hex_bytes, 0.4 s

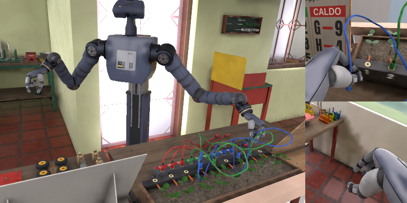R -628 397 1269, 5 92 -39, -84 -17 -52, 15, tips 15 25 124, 15 68 126, 6 43 74, -10 40 66, -21 39 59. L 497 517 1012, -20 86 -47, -85 8 52, 0, tips 14 -41 126, 17 -51 125, 6 -44 71, -10 -40 62, -21 -39 56. Base. Camera 611, 1 32 95, 100 -4 0

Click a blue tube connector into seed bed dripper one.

800800800800800800D8280080080080080080080080080080080080080080080062A9C96D88165E88F3FFF8117937D981385C7D08007FE7E08027F37DF7F88027ED800800800
